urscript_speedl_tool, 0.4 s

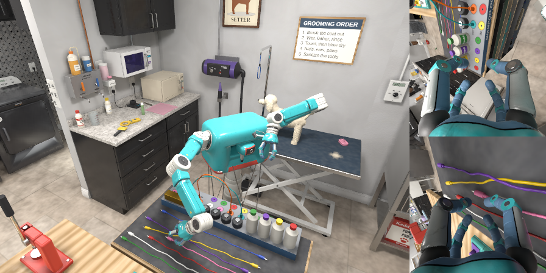R -142 951 769, -59 75 32, 13 47 -87, 32, tips 0 -23 123, 23 0 123, 0 23 123, -23 0 123. L 321 713 1060, -23 81 -54, -41 42 80, 44, tips 0 29 123, 29 0 123, 0 -29 123, -29 0 123. Base. Camera 1923, 0 48 88, 100 1 0

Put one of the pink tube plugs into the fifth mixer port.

speedl(in_tool([0.010, 0.013, 0.028, 0.00, 0.00, 0.00]), a=5) # right
rq_move(190) # right
set_thumb([0.000, 0.000, 0.000]) # right
set_index([0.000, 0.000, 0.000]) # right
set_middle([0.000, 0.000, 0.000]) # right
set_ring([0.000, 0.000, 0.000]) # right
speedl(in_tool([0.023, 0.010, 0.007, 0.05, 0.00, -0.03]), a=5) # left
rq_move(166) # left
set_thumb([0.000, 0.000, 0.000]) # left
set_index([0.000, 0.000, 0.000]) # left
set_middle([0.000, 0.000, 0.000]) # left
set_ring([0.000, 0.000, 0.000]) # left
set_base([-0.001, 0.000, 0.003])
